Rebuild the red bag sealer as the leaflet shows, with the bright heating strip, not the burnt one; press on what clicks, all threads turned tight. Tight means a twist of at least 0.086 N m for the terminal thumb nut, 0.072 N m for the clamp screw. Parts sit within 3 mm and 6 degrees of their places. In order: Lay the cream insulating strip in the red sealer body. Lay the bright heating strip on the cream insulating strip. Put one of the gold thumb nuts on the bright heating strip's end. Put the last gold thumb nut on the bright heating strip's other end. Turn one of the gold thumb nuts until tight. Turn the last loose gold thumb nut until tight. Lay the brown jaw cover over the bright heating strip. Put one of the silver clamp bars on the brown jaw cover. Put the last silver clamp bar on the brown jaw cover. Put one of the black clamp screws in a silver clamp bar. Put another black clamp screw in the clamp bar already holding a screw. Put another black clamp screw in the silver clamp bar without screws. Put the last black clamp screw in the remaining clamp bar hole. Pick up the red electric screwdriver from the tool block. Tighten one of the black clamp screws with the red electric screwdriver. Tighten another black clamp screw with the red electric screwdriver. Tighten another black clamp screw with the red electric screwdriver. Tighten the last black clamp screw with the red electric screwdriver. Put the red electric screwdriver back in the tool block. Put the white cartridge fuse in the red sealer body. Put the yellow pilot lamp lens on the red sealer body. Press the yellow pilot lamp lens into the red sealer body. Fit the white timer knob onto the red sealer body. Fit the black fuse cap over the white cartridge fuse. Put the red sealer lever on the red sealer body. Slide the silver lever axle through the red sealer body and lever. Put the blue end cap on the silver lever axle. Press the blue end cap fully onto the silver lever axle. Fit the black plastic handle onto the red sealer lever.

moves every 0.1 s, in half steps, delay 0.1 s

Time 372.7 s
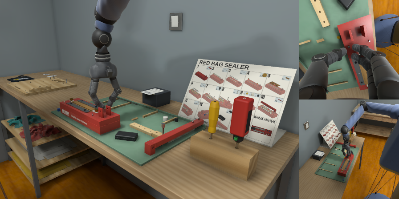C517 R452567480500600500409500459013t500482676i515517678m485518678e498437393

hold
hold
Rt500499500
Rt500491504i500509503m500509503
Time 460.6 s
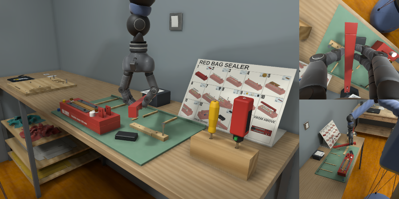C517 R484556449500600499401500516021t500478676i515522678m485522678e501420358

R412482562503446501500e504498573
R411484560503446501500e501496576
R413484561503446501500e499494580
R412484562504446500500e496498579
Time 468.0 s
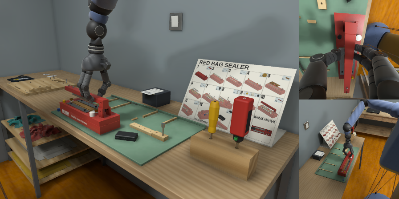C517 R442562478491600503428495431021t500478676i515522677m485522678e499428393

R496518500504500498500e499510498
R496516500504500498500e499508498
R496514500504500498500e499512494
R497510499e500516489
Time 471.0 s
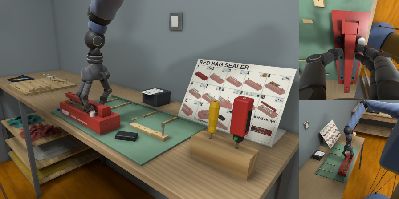C517 R442570478493600506428499431037t500469676i515529678m485529678e499432393

R497494499
R497488499
R498476501
R498458501
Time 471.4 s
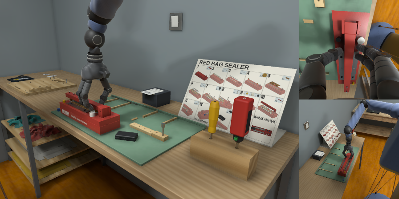C517 R442567478493600506428499431038t500469676i515530678m485529678e499431393

R496458502
R496476502
hold
hold
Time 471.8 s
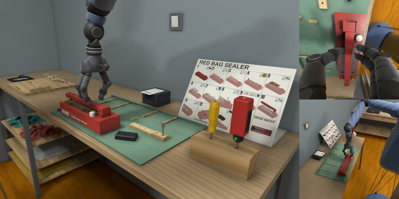C517 R442562478493600506428499431038t500469676i515530678m485529678e499428392

R510482493502504499500t500504500i500495500m500496500
R523468483509510500500t500505500i500494500m500495500e507474442
R541472468516520502500i500494500m500495500e511470398
R555486457521526504500t500505500i500495500m500495500e507492361
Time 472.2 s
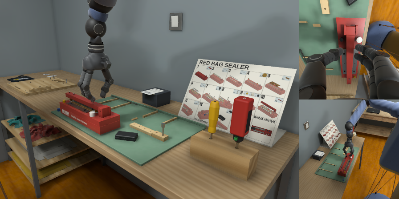C517 R447558474493599512422503437029t500473676i515525678m485525678e501423380

R564494452522528505500t500504499i500496499m500497499
R566496453523530507500t500501500i500498500m500499500
R564498456524530509500t500503499i500496499m500497499
R565500453525530511500t500499500i500499500m500501500
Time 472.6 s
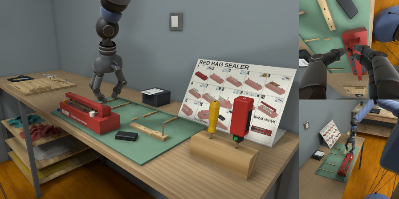C517 R462557464493595530410507456023t500476676i515521678m485522678e499427347

R568498452525530511500t500505499i500495499m500496499e461520346
R575498447527530512500t500510497i500492497m500492498
R582500443531532515500t500511496i500492497
R585502440531534519500t500497502i500504501m500502501
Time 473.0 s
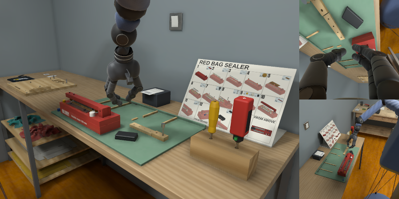C517 R479557454493587549402504479008t500485673i515514676m485516676e490431315

R585500440531534521500t500492503e438520383
R585500440532532523500e441516399
R585502440533530525500e448516418
R584510442531528525500
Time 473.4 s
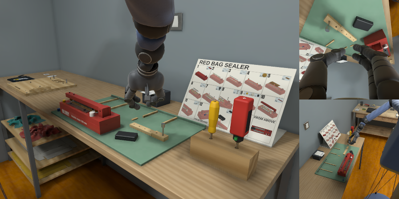C517 R498557441493572569401488502021t500477676i515521678m485521678e478435293

R584518447532526527500
R563538465529524526500
R535558491526520523500
R510562508519514518500
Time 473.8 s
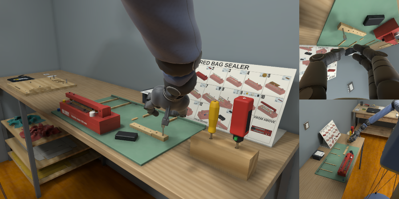C517 R512565434493555583407467514021t500477676i515521678m485521678e474443290

R498550514511508510500
R493530510506504504500
hold
R496498502502502499500
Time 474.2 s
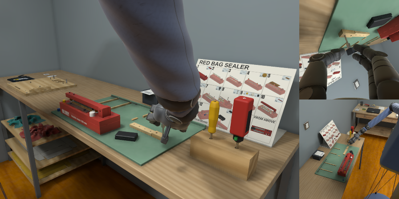C517 R512572435493550586409461515021t500477676i515521678m485521678e475449293

hold
hold
hold
R498498501
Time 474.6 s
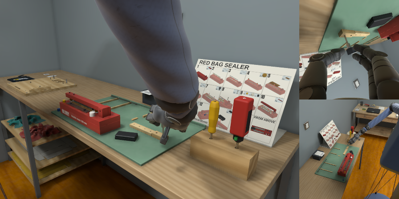C517 R512572436493550586409461515021t500477676i515521678m485521678e475449293

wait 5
R498496501
hold
hold
R498498510e508502512
R497502519e514502522
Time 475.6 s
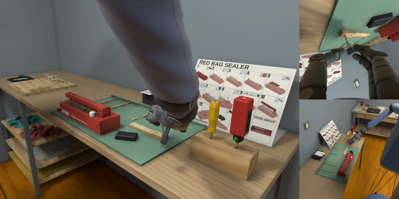C517 R512572436493550586409461515021t500477676i515521678m485521678e476449294

R497508528e513512525
R497510528
R495508522
R496504515
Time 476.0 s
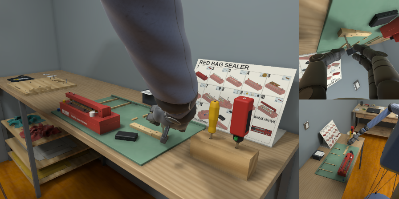C517 R512575441493550586409461515021t500477676i515521678m485521678e478452298

hold
hold
Rt500504500i500496500m500497500
Ri500495500m500496500
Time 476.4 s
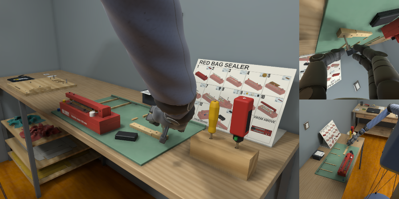C517 R512575442493550586409461515019t500479676i515520678m485520678e478452299

R498498501t500505500m500496500
Rt500504500i500495500m500496500
Rt500504500i500495500m500496500
Rt500504500i500495500m500496500
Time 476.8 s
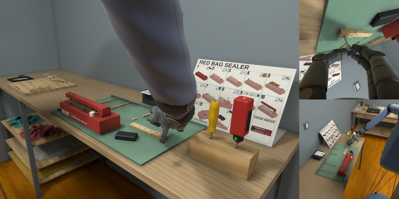C517 R512576443493550586409461515010t500483676i515515678m485516678e478452299

Rt500505500i500498500m500496500
Rt500499500i500500499m500496500
Ri500500499m500496500
Rm500495500
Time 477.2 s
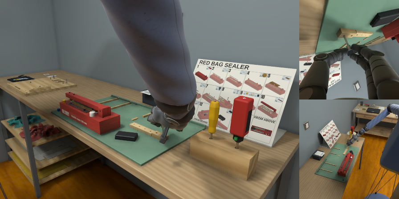C517 R512576443493550586409461515007t500483677i515515678m485511678e478452299

Rm500495500
Rt500503499i500498499m500500499
Rt500506498i500496499m500499499
Rt500506498
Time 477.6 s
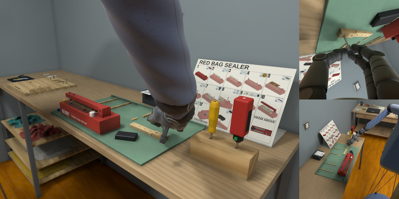C517 R512576443493550586409461515005t500484676i515514678m485508677e478452299

Ri500496499
hold
Ri500495498
hold
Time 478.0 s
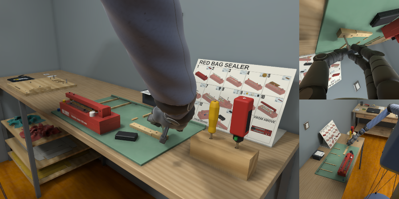C517 R512576443493550586409461515003t500485676i515515678m485508677e478452299

hold
R498488501
R498480501
R498478501
